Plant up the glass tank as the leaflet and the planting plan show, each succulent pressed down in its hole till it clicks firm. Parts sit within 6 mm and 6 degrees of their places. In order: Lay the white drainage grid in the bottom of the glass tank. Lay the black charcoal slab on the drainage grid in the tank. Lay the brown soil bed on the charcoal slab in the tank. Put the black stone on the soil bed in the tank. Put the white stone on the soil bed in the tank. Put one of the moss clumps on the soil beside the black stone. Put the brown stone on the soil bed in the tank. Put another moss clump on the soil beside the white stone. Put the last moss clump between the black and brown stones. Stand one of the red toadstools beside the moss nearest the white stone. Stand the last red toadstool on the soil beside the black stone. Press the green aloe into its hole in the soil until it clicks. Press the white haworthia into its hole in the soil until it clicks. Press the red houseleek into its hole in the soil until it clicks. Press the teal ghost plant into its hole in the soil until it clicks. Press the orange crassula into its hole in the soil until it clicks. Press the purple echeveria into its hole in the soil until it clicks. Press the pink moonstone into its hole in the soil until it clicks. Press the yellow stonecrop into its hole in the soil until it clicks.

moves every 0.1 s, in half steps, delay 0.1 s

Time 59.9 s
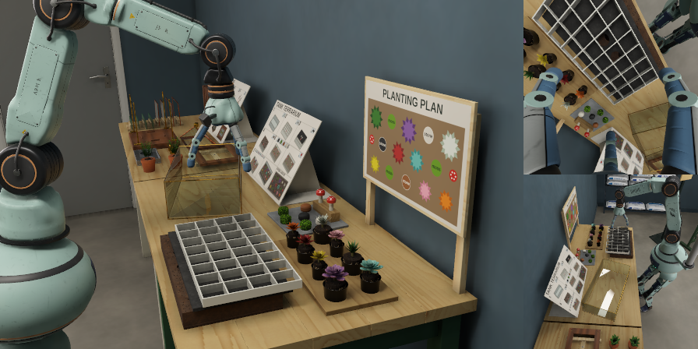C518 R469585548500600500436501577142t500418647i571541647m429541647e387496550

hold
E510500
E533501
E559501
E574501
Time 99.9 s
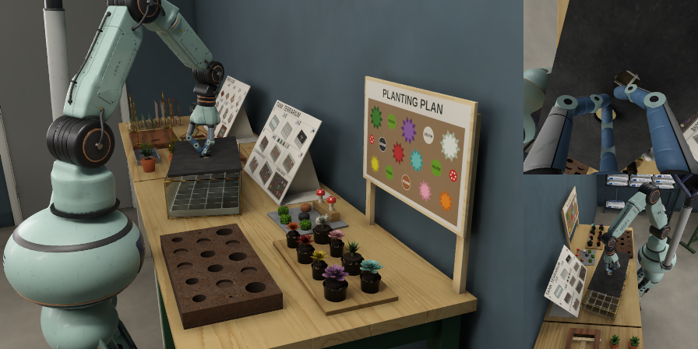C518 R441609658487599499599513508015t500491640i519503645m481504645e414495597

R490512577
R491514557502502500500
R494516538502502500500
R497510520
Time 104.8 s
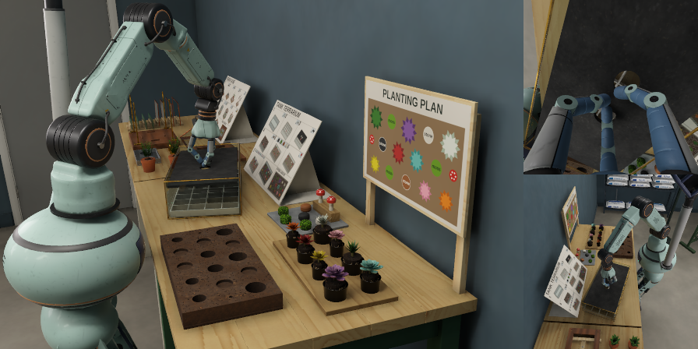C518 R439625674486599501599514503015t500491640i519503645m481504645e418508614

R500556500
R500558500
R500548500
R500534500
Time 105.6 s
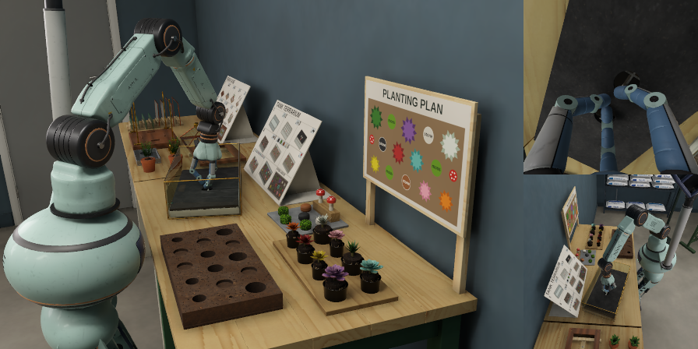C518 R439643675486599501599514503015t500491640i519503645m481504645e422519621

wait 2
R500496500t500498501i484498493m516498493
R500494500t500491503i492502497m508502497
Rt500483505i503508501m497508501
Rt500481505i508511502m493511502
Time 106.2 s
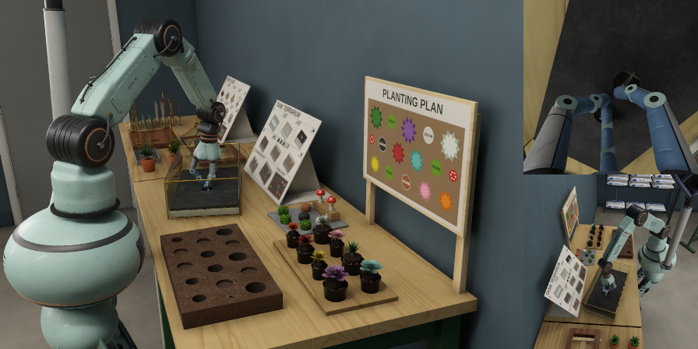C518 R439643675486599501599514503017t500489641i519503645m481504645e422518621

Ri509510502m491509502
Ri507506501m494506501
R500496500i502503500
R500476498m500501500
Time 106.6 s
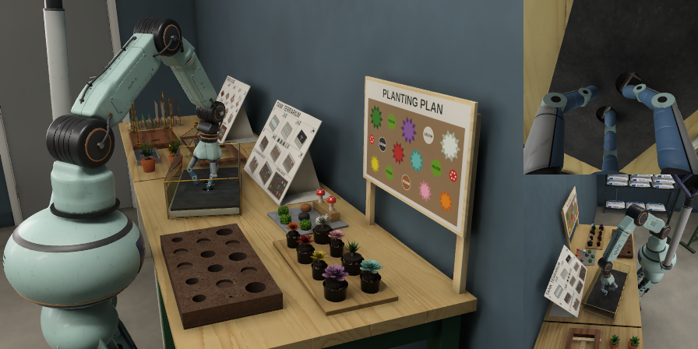C518 R439643675486599501599514503043t500471646i526515647m474514647e422518621

R501452496500496498500
R501432480500488498500
R504422460500480498500t500499500i501500500m499500500
R510428437500476498500
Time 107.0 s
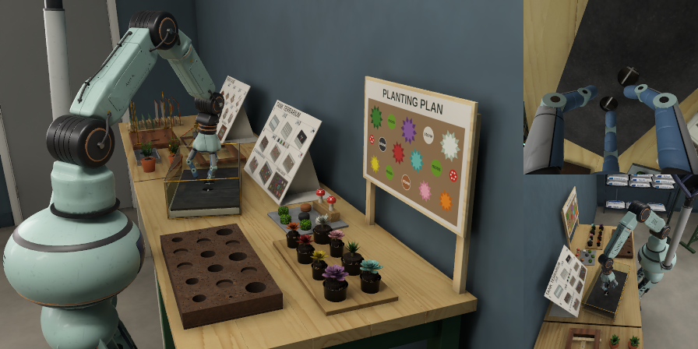C518 R439633673487599500599513507044t500470646i526516646m474515646e420512616

R513440417498474498500
R516454403498474498500
R516464399500474498500t500499500i501500500
R517474395498474498500
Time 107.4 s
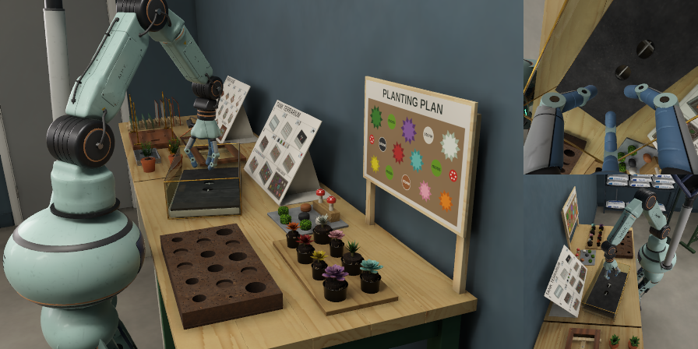C518 R442620656489599499596510525046t500469646i527516646m473515647e417499602

R517480395498474498500m499501500
R517486395498474498500
R517488393498474498500t500499500i501501500
R517492393499474496500
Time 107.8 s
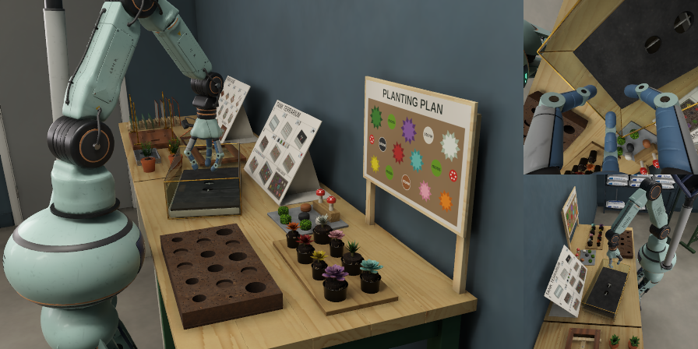C518 R446615633492600498589509544048t500468647i527516646m472516647e414491588

R518494391501474496500
R518498391500474498500
R518502391498474498500t500499500m499500500
R518504391498474498500
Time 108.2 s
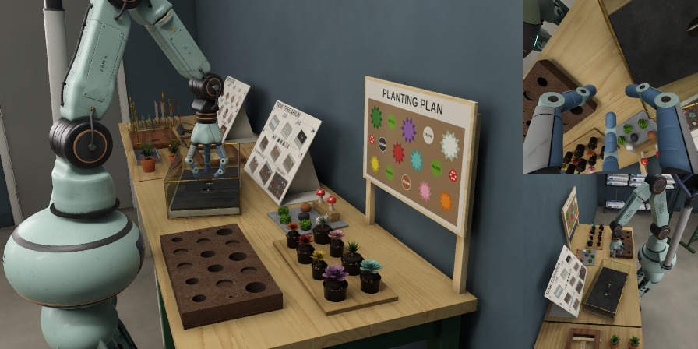C518 R449614610494600498579506560049t500467647i528516646m472516647e410486575

R518506391498474498500i501500500
R517508393501474496500
R518512391501474496500t500499500i501501500m499501500
R516514391498474498500
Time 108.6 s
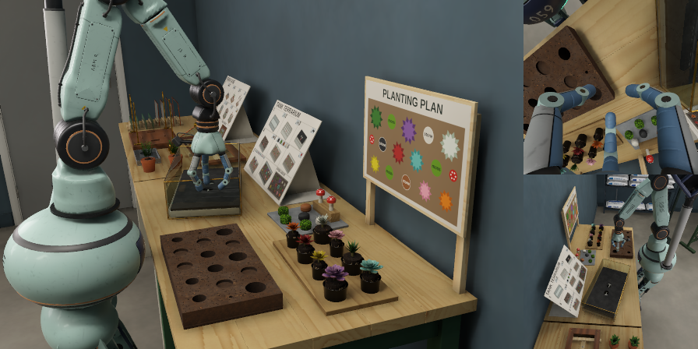C518 R453615587497600498566504575051t500467647i529516647m471516647e408484567

R517516393498474498500i501501500
R518520391500474498500
R518524391500474498500t500499500m499500500
R517528395498474498500
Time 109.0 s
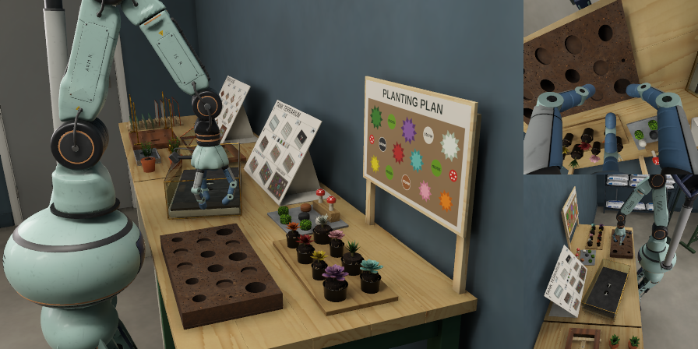C518 R457619564498600499550502586053t500466647i530517647m470517647e410484561

R517534395498474498500i501500500m499501500
R516544401500474498500
R514550413500476498500
R510550439498480498500
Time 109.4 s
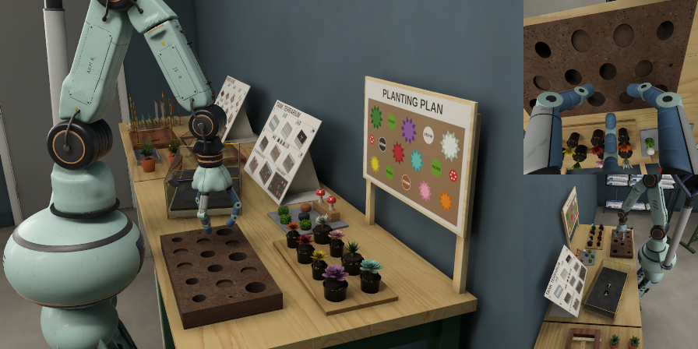C518 R460626542500600500532500595054t500465647i530517647m470518647e420488552

R505544466498486498500
R502526486
R501510496
hold
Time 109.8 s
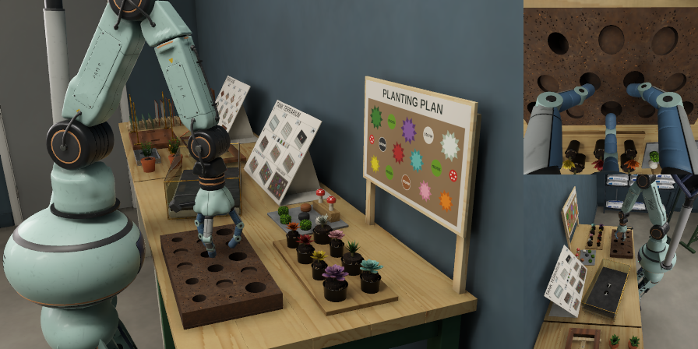C518 R462634534500600500522500598055t500465647i531517647m469518647e429493546

hold
R502522502
R502542502
R502548502
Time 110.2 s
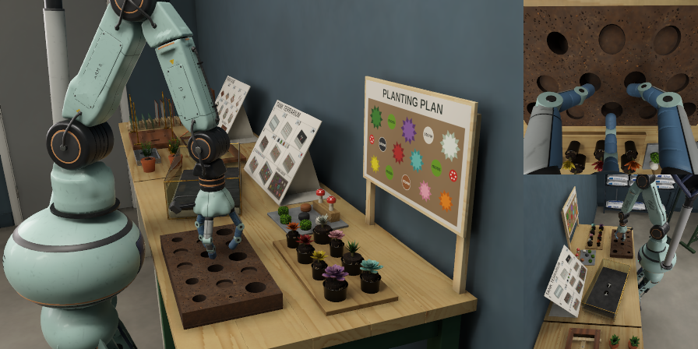C518 R462636534501600500522500598055t500465647i531517647m469518647e431494546

R500542500
R498538500
R498534500
R500520502
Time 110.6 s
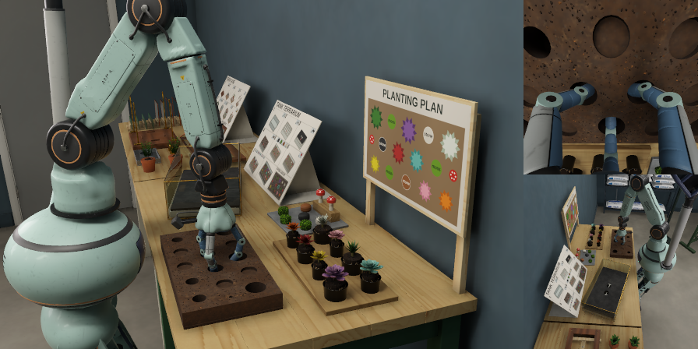C518 R462646534501600500522500597055t500465647i531517647m469518647e439500543

hold
R500500500
Rt500505500i496498500m504497500
hold
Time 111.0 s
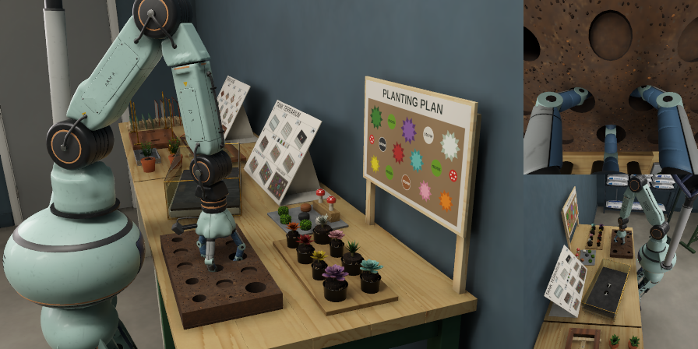C518 R462648534501600500522500598055t500465647i531517647m469518647e442502543

Rt500505500i496498500m504497500
Rt500505500i499500500m502499500
Rt500505500i500500499m500500499
Rt500501499i498499499m502499499
Rt500512495i482489493m518490493
Rt500524489i468481483m532482483
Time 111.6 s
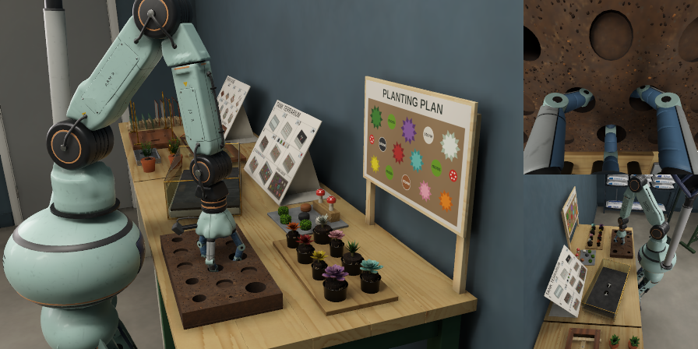C518 R462648534501600500522500598047t500471647i529517646m472516647e442502543

Rt500531483i460477473m540477473
Ri462477474
Ri464476475m538479474
Ri466475475m535480475
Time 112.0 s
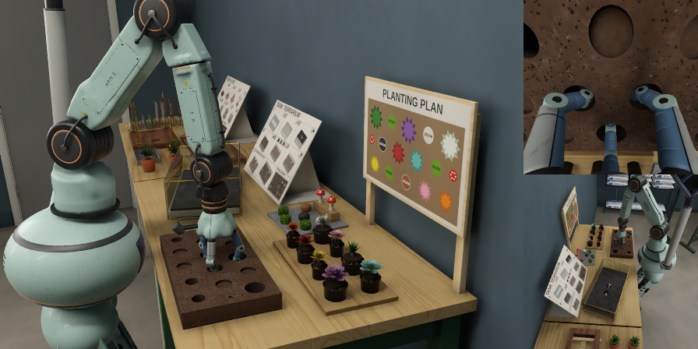C518 R462649534501600500522500598039t500474645i523517645m477513646e442503543

Ri466474475
Ri467474475
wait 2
R498496500i467473475
R498494500
R498492500
R500490500
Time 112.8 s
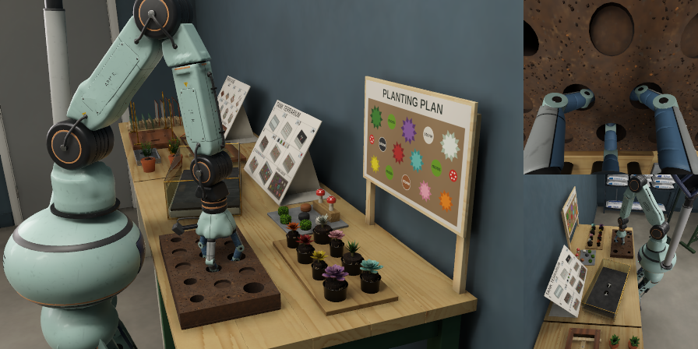C518 R462649534501600500522500598038t500474645i524517645m477513645e442502543

R500490500i467472475m534482476
R500490500
R500488500
R498488500t500530484i466472474m533483478
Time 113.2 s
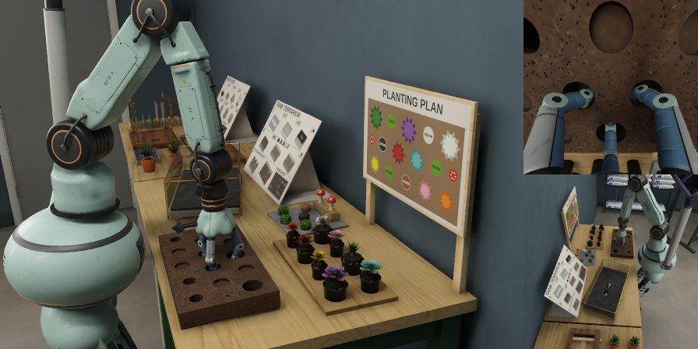C518 R462647534501600500522500597038t500474645i525516646m479512645e441502543

R498480500
R498476500
R498464500i464472473m530483480
R500450502
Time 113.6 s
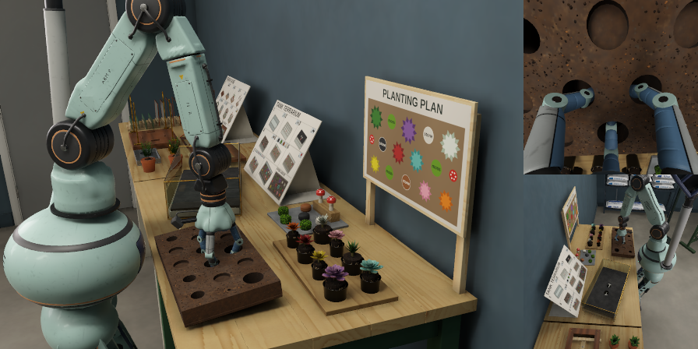C518 R462644534501600500522500597037t500473645i527514647m481512644e438499544

R500434512500500502500i462473472m528482481
R496428526500502502500
R494426548500504502500
R493428568499506504500
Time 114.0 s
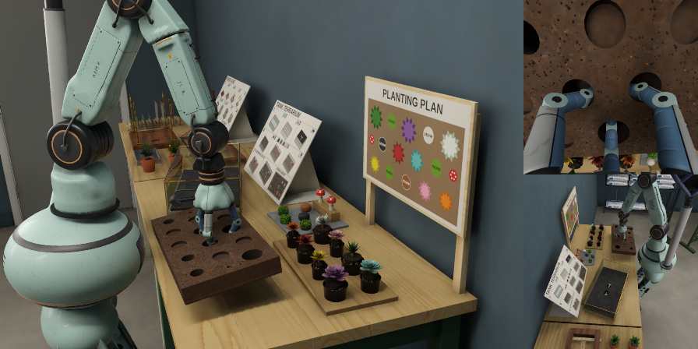C518 R461630538501600500523500597037t500473646i528513647m482512644e427491548

R491440582499506504500t500531483i462474471m526483482
R490448589
R489456593502504502500
R489462595501506504500
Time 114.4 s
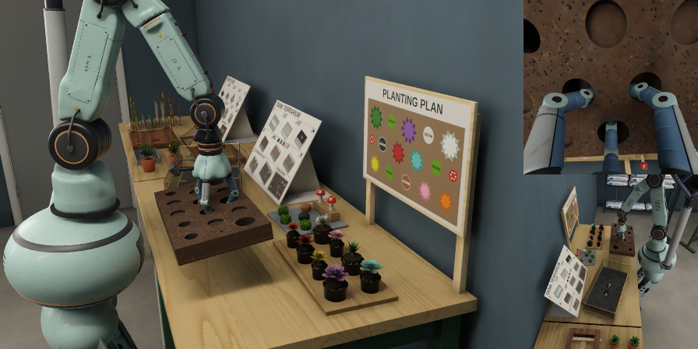C518 R459619556500600499527501596037t500473646i528514647m482512644e413485557

R491470596501506504500t501531483i462474470m525483483
R490472598502504502500
R490474600502504502500
R488476601501506504500
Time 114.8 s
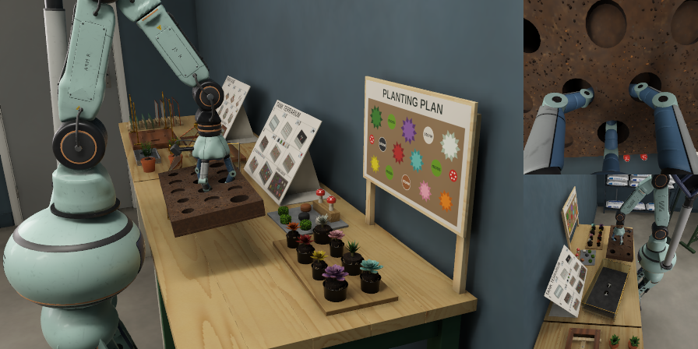C518 R457613576499600499531502595037t500473646i527514647m482512644e406483562

R490480602501506504500t501532482i461474470m524483484
R490482602502504502500
R490484602504504503500
R488484601503506505500t501532482i461473469m523484485
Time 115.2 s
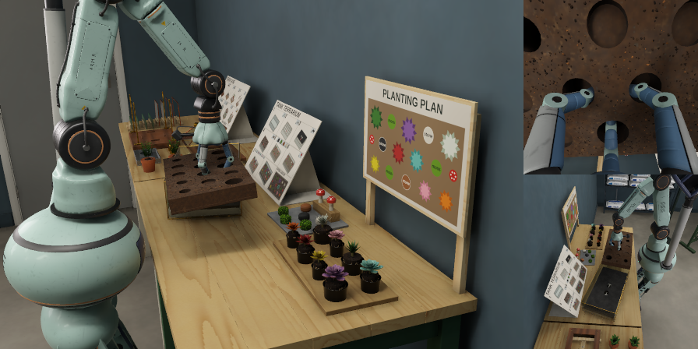C518 R454609598498600498534502594037t500473645i527514647m481511644e405483567

R487486603
R489488604502504502500
R489490604501506504500
R490492602501506504500
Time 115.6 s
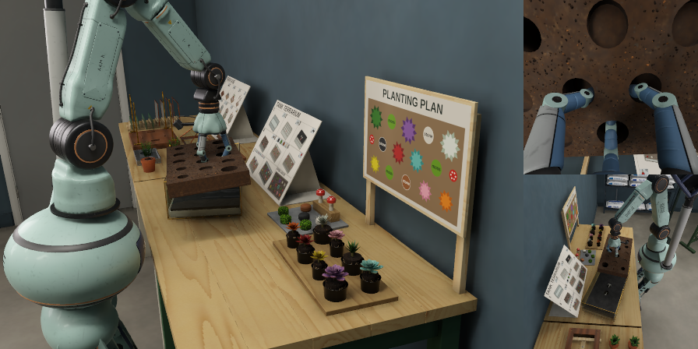C518 R452607619497600499538502592037t500473645i527514647m481511644e408485575

R488492601501504504500t501532481i461473468m522484486
R488494601502504502500
R487496603502504502500t501532482i461472468
R488496601502506502500t501531483m522485487
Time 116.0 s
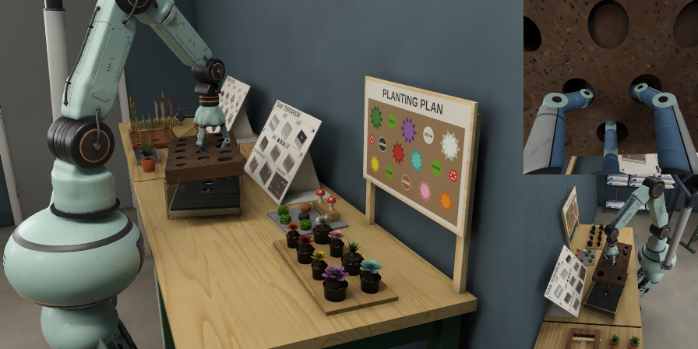C518 R449607641495600499542503591037t500473645i526514646m481511644e412490586

R490498602503506505500t501531482m522485487
R490502598503504505500t501531482
R490504589502504502500t501532482i462472468
R489506579502504502500
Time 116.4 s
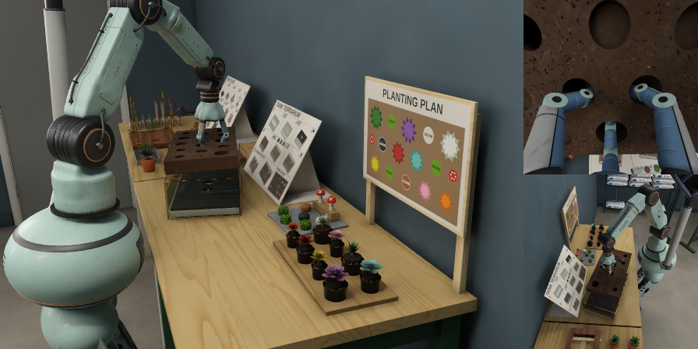C518 R447608662494600499545504589037t500473645i526515646m480511645e414497599

R492508560t501531482m521486487
R496510538502502502500t501531482
R499504518t501531482i463471468m521486488
R499498506t501531482
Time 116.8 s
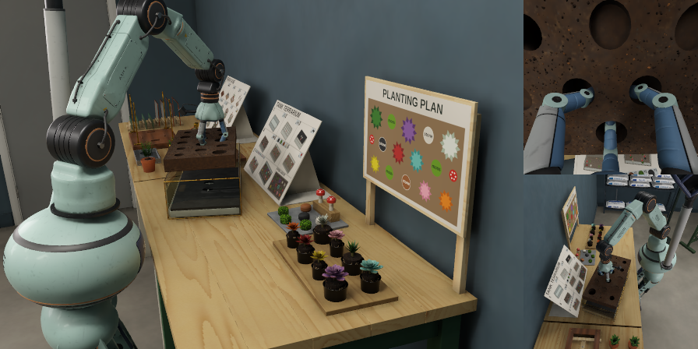C518 R445610674493600499547504588037t500473645i526515646m480511645e416503608

Rt501531482m521487488
Rt501531483
R500494498t501531483m520487489
R500498498t501531483i464471469
R502504498502500502500t501531483
